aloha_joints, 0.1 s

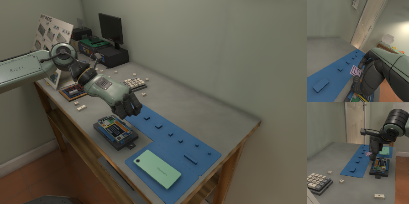R joints 25 -13 110 -40 -66 73, 417 -286 55, 22 -19 -96, 2 -98 20, 16, tips 22 31 128, 23 78 130, 8 53 83, -13 49 73. Torso joints 731. Camera 40 -660 461, 67 48 -56, 58 -82 -2
[0.436, -0.219, 1.921, -0.703, -1.159, 1.269, 0.13, 0.022, 0.031, 0.128, 0.023, 0.078, 0.130, 0.008, 0.053, 0.083, -0.013, 0.049, 0.073, 0.731]

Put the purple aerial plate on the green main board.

[0.342, -0.196, 1.931, -0.724, -1.432, 1.463, 0.13, 0.022, 0.031, 0.128, 0.023, 0.078, 0.130, 0.008, 0.053, 0.083, -0.013, 0.049, 0.073, 0.731]
